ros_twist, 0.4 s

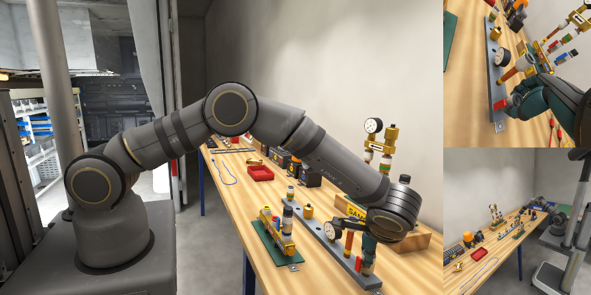R 607 -76 63, 1 0 -100, 71 71 1, 20, tips 13 22 104, 20 54 105, 5 55 105. Base. Camera 195 -430 447, 19 94 -27, 98 -20 -1

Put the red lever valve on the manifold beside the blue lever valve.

twist: {linear: {x: -0.011, y: 0.015, z: 0.167}, angular: {x: 0.00, y: 0.00, z: 0.00}}
gripper: {position: 0.004}
thumb: {thumb_x: 0.002, thumb_y: 0.015, thumb_z: -0.007}
index: {index_x: -0.002, index_y: -0.014, index_z: -0.005}
middle: {middle_x: 0.000, middle_y: -0.011, middle_z: -0.005}
cmd_vel: {linear: {x: 0.000, y: 0.000}, angular: {z: 0.000}}
